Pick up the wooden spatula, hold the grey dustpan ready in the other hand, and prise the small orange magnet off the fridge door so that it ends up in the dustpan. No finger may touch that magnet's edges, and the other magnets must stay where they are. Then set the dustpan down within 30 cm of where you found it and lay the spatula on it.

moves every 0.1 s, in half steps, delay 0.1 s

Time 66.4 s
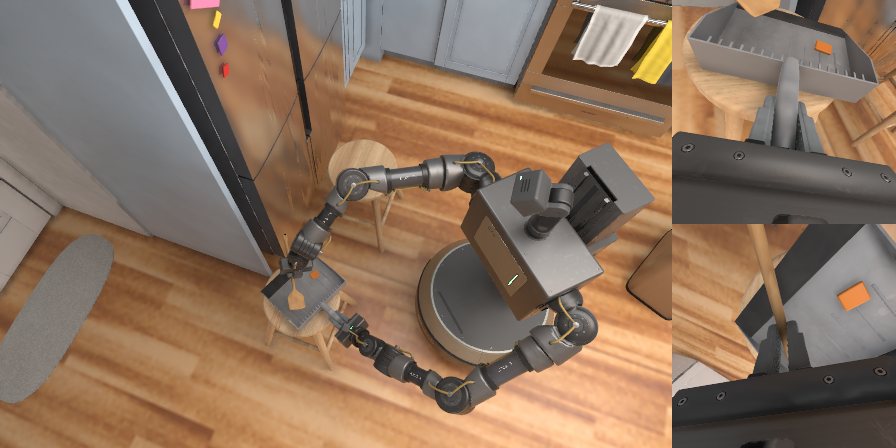C566 R439920384474596498594526520010e496827425 L477931348438550560570500572022e569870276

R500538507507502490500
R501540502507500493500 L500504500500500497500
R504538492505500497500 L502498499
R503534488 L510490490
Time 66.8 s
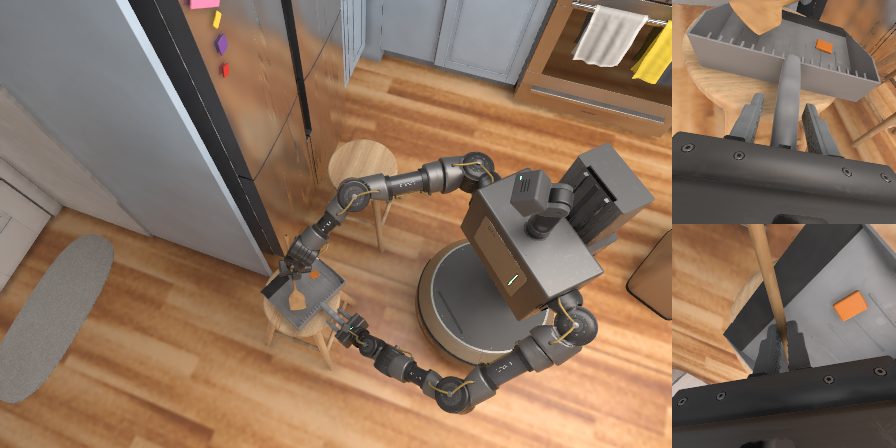C566 R439927385480598503596519521010e497833418 L477932348438550560569499572053e569871276

R502532486 L522482479
R502524486 L534470466
R503516490 L542462460
R501510492 L546454457
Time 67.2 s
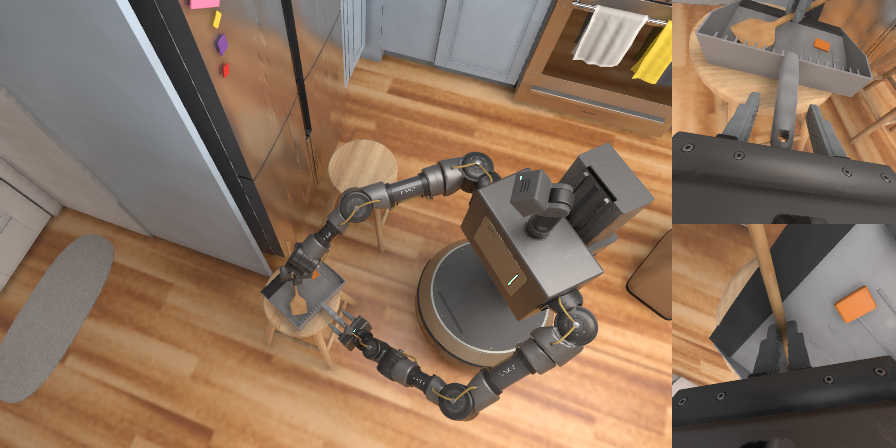C566 R440934383481598504596518520010e498839413 L481929345438550560569499572055e571868270

R503508493 L545450460
R503508493 L541448461
R501506494 L537452466
R500504497 L527460473e522468462
